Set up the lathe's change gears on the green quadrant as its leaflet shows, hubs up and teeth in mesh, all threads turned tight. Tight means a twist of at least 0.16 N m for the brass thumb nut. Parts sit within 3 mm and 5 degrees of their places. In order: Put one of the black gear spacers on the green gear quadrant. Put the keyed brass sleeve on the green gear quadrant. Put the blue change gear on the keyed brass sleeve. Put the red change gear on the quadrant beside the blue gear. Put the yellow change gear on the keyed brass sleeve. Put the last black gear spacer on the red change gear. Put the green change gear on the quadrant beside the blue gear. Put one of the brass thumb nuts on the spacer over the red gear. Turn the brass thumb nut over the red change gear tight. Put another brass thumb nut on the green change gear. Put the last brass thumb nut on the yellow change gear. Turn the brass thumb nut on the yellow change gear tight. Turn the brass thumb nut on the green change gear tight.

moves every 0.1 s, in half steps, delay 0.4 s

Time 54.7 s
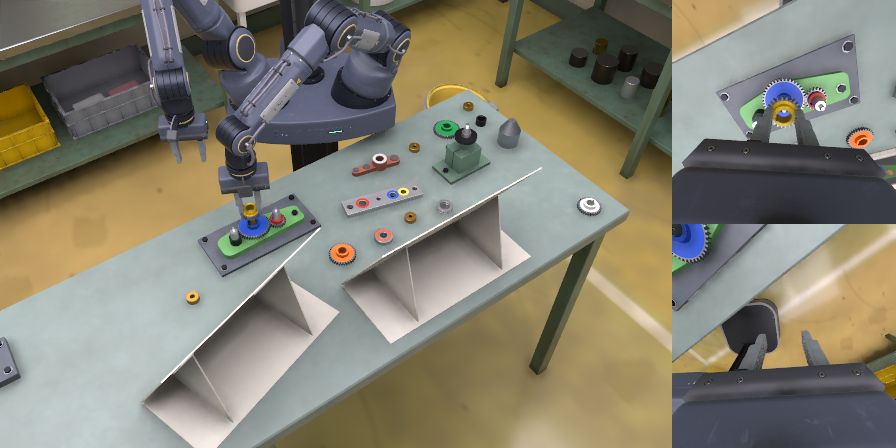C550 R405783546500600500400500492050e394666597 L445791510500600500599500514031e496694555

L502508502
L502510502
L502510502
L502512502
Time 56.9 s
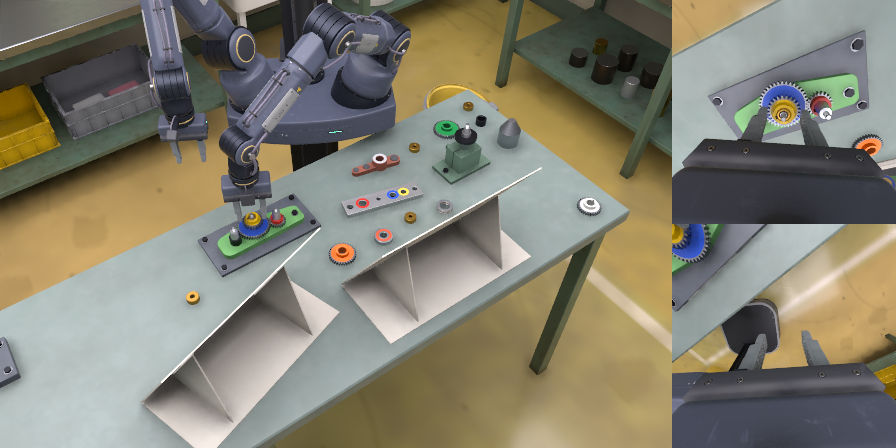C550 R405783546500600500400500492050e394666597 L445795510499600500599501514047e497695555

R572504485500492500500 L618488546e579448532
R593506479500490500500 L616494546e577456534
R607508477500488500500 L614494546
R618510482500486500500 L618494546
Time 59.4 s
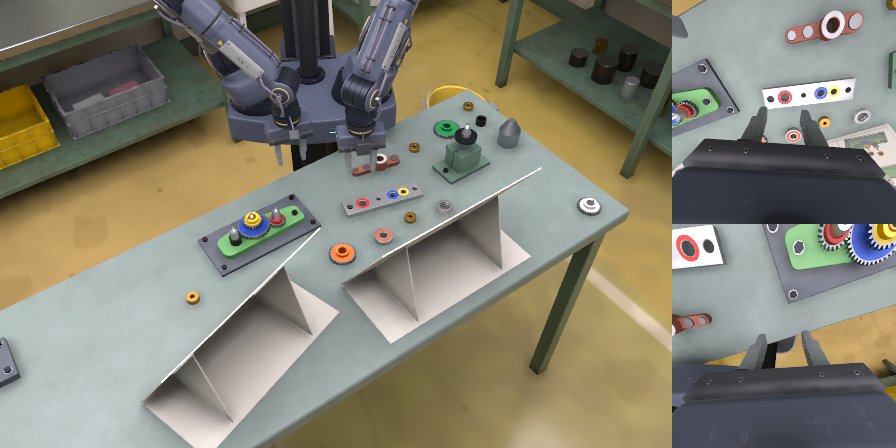C550 R467789551500600500406500466050e414674561 L511783535500600500599500514047e542668580

B471533555
B465538566
B462541572
B460543576
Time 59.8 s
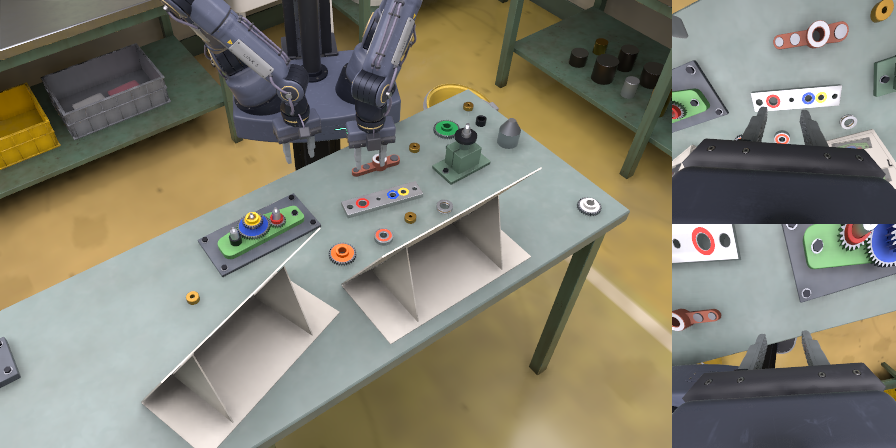C550 R478789556500600500409500459050e425674562 L523783543500600500598500521047e551668591

B461542573
B462540570
B466537564
B472531555
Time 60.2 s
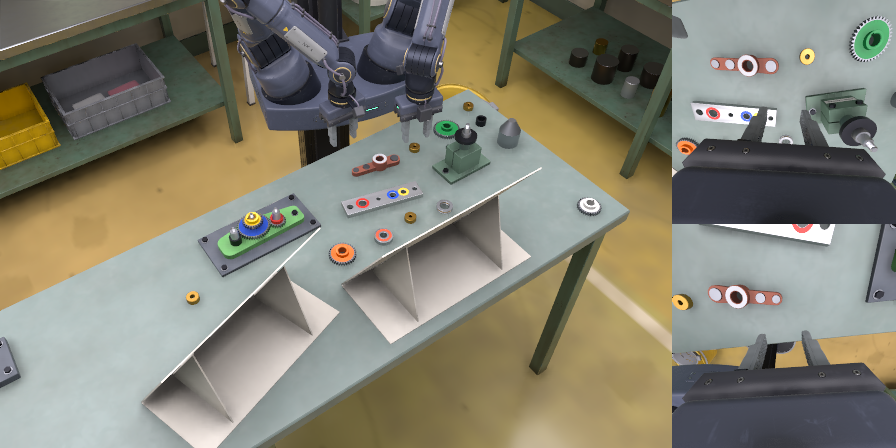C550 R508789576500600500419500441050e454674571 L554783573500600500592500540047e572668624

B479524541
B486516526
B494507512
hold
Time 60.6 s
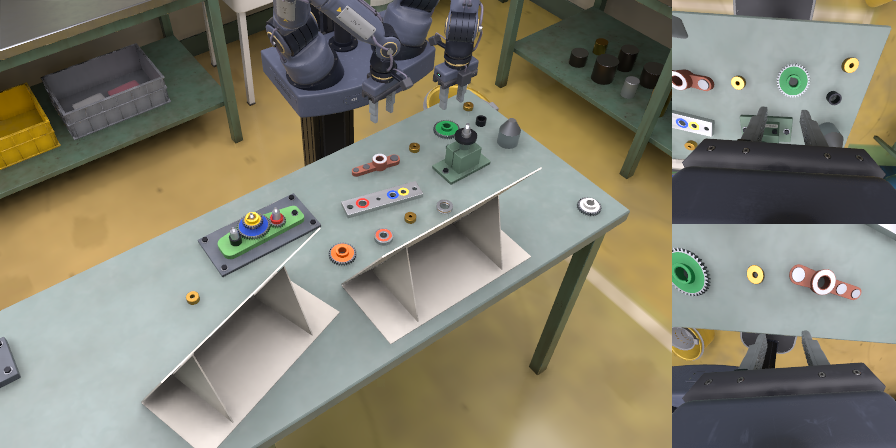C550 R531789599500600500431500427050e478674583 L577783604500600500582501557047e584668658

hold
hold
hold
hold
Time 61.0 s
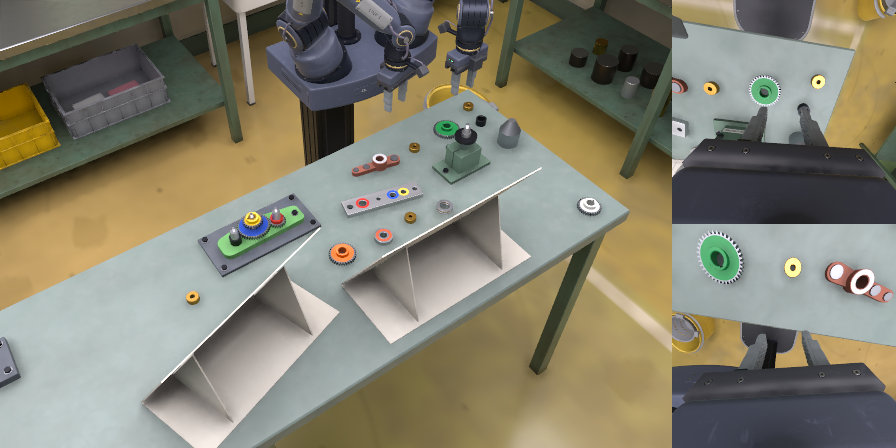C550 R536789605500600500435500424050e484674587 L582783613500600500580500561047e586668667

hold
hold
L512510503
L526522503
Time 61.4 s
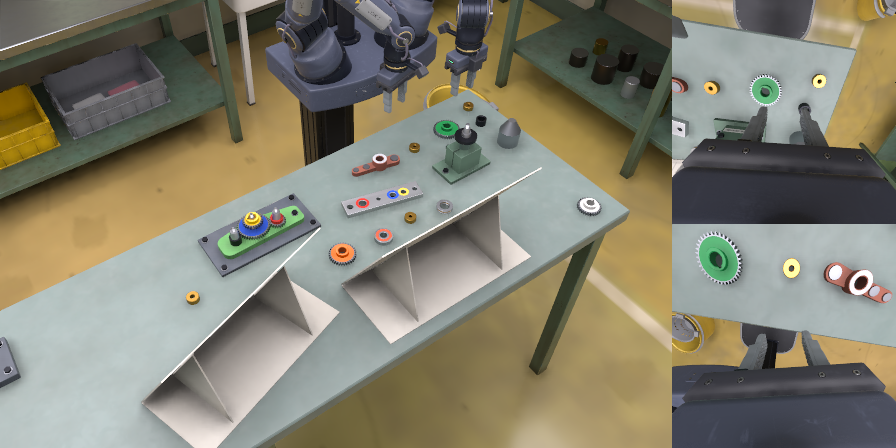C550 R535789605500600500435500424050e484674587 L582783613500600500580500561047e586668667

L544538504
L556548504
L562556506
L558558506
L542550504
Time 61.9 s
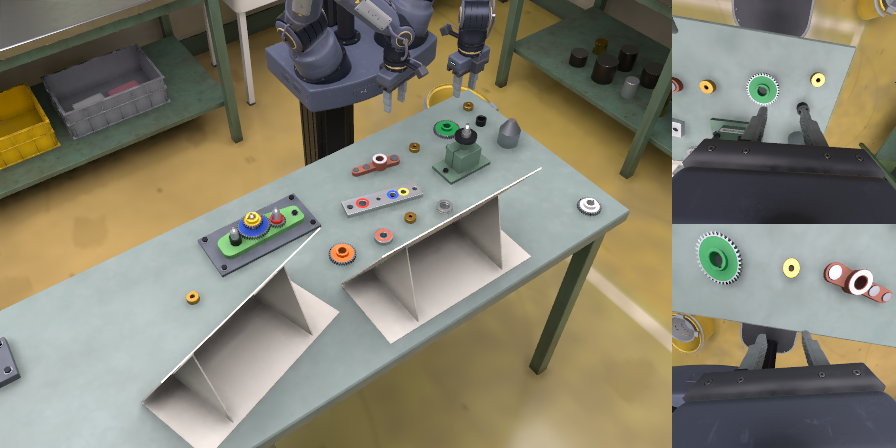C550 R535789605500600500435500424050e484674587 L585786612500600500580500560047e589670664

L526538503
L510520503
hold
hold
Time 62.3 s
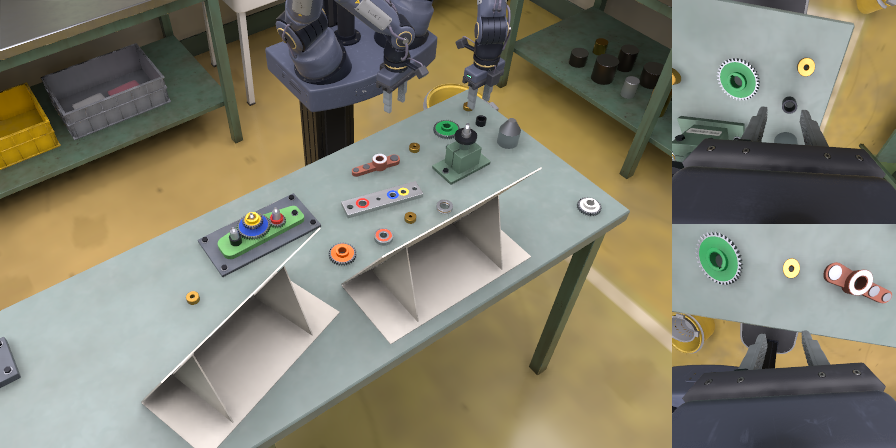C550 R536789605500600500435500424050e484674587 L598798613500600500580500561047e596676658

hold
L494512497
L492526495
L492536497
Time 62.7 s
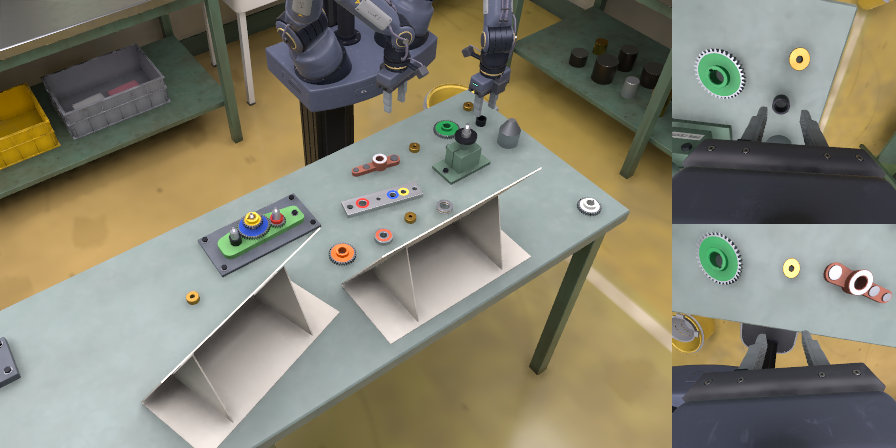C550 R535789605500600500435500424050e484674587 L600802613500600500580500561047e597678656

L496538500
L498530502
L500518502
L500508502
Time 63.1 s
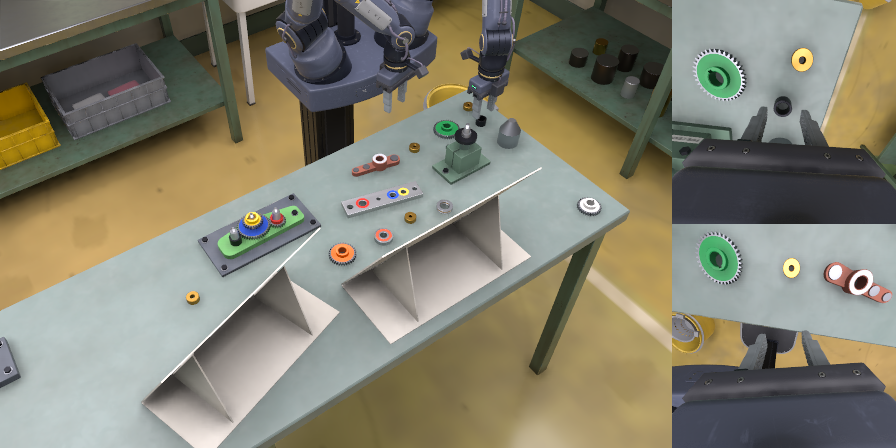C550 R535789605500600500435500424050e484674587 L599806613500600500580500561047e597680652

hold
hold
L498498502500500500460
L498498502500500500460
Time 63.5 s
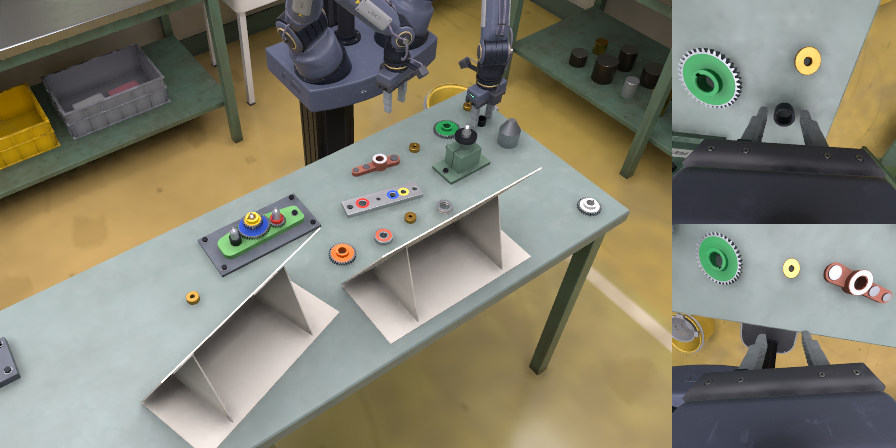C550 R535789605500600500435500424050e484674587 L599812613500600500580500560047e598683649

L498498502500500500460
L500498502500500498460
hold
L498500500500500500500
hold
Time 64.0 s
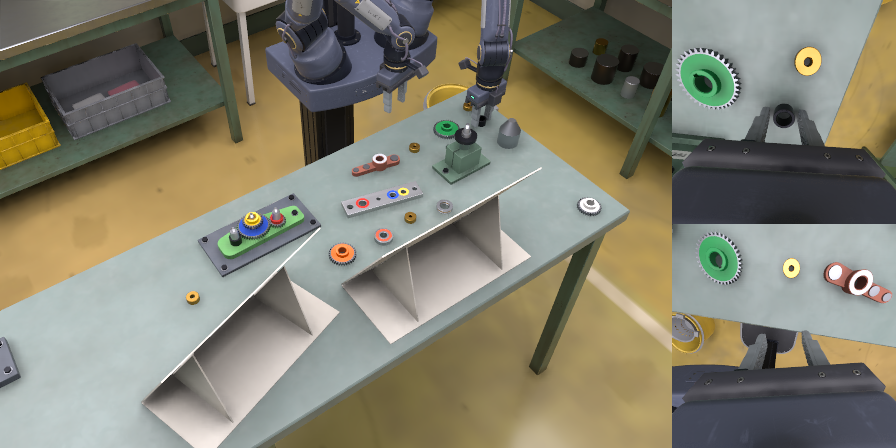C550 R535789605500600500435500424050e484674587 L599812613500600500580500561030e598683649

hold
hold
L500484502
R502500502 L502466504
